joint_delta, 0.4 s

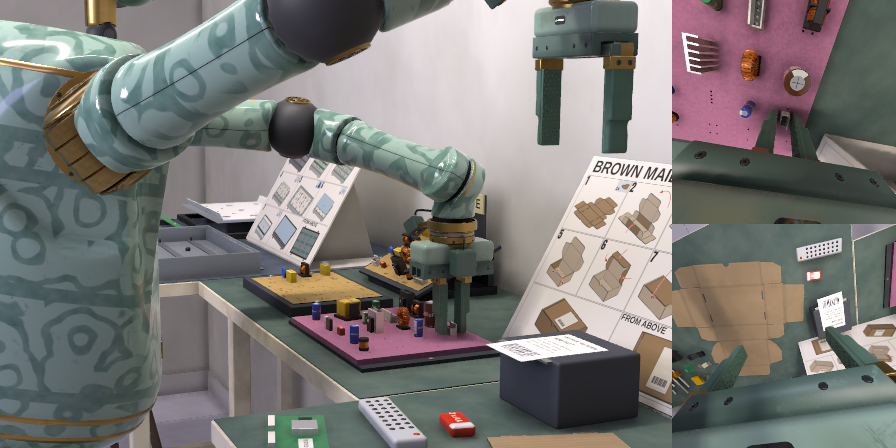R joints 139 58 -109 78 -126 138 147, 508 -426 322, 0 0 -100, 0 100 0, 110. L joints 98 7 -103 65 120 -92 0, 573 30 29, 0 0 -100, 100 9 0, 20. Torso joints 266. Base. Camera 26 -1262 374, 28 95 -14, 96 -28 0

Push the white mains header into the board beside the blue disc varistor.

L501499501498502498499480 B500500500
